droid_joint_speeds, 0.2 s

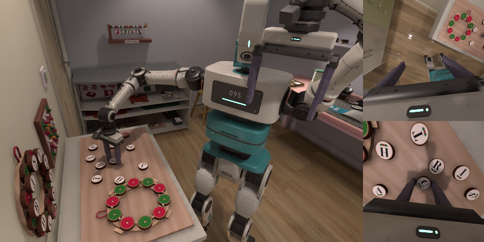R joints 57 78 -76 94 82 -73 12, 401 -480 28, 0 0 -100, 7 -100 0, 56. L joints 160 24 -130 74 -32 107 -144, 395 195 536, 0 0 -100, 0 -100 0, 128. Torso joints 396. Base. Camera 905 262 745, -72 -49 -49, -57 82 4

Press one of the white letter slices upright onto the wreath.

[0.00, -0.01, 0.00, -0.01, 0.00, 0.00, 0.00, 0.75, 0.00, 0.00, 0.00, 0.00, 0.00, 0.00, 0.00, 0.00, 0.000, 0.000, 0.000, 0.00]
